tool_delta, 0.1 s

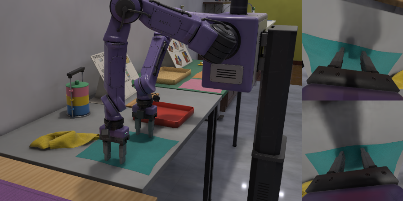R -23 559 1312, -1 100 0, 92 0 -40, 49. L -124 560 1078, 0 100 0, -92 0 40, 50. Base. Camera 577, 0 30 95, 100 -1 0

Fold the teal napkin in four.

R500500502 L500500502 B500500500
